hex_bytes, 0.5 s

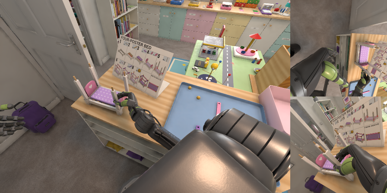R -142 477 390, -88 34 33, 34 -3 94, 14, tips 16 30 125, 24 60 126, 6 59 125, -10 42 59, -21 41 53. L -425 334 208, 82 40 41, 48 -87 -11, 96, tips 15 12 123, 21 -106 124, 4 -106 125, -13 -107 122, -28 -104 102. Base. Head -37 49. Camera 619, 0 76 65, 100 0 0

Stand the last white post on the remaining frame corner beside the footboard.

7C0801812800800800E0B7FF7B381280981F8097FF836813800800800800800800800800800800800800000800800800800800800800800800800800800800800800800800800800800
